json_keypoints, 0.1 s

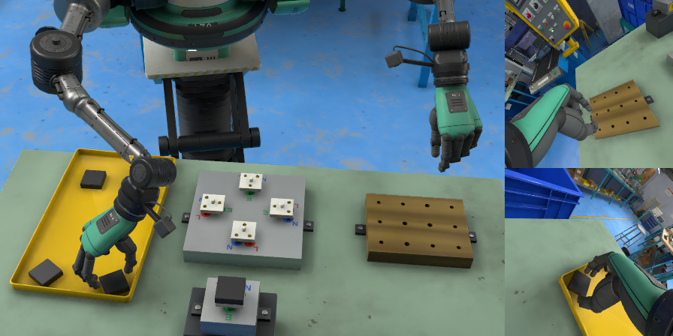R 660 -225 31, 0 -1 -100, 30 -96 0, 46, tips 15 16 124, 24 78 125, 6 78 125, -10 40 66, -21 39 60. L 587 392 165, -1 1 -100, -100 2 1, 13, tips 15 -27 124, 15 -67 126, 7 -44 74, -10 -40 66, -21 -39 60. Base. Camera 1456 -86 997, -73 11 -68, 15 99 0
{"right": {"points": [660.5, -223.9, 150.9, 650.1, -192.8, 30.7, 669.8, -256.3, 31.0], "thumb": [15.0, 16.2, 124.3], "index": [23.8, 77.6, 125.3], "middle": [6.4, 77.8, 125.0], "ring": [-9.9, 40.1, 66.2], "little": [-21.2, 38.9, 59.8]}, "left": {"points": [588.5, 390.9, 284.6, 570.9, 392.1, 164.8, 603.6, 391.4, 164.5], "thumb": [14.8, -27.4, 124.4], "index": [15.3, -66.6, 125.8], "middle": [6.5, -43.7, 73.7], "ring": [-9.6, -40.5, 66.5], "little": [-21.0, -39.4, 59.9]}, "base": [0.0, 0.0, 0.000]}

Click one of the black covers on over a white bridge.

{"right": {"points": [659.8, -223.7, 144.4, 649.3, -192.5, 24.3, 669.2, -256.2, 24.5], "thumb": [15.0, 16.2, 124.4], "index": [23.8, 77.4, 125.1], "middle": [6.5, 78.1, 125.0], "ring": [-9.9, 40.5, 66.0], "little": [-20.8, 38.9, 59.6]}, "left": {"points": [588.3, 390.9, 284.8, 570.7, 392.1, 164.9, 603.6, 391.4, 164.6], "thumb": [14.9, -27.5, 124.4], "index": [15.1, -67.0, 125.8], "middle": [6.5, -43.9, 73.1], "little": [-20.8, -39.4, 60.0]}}
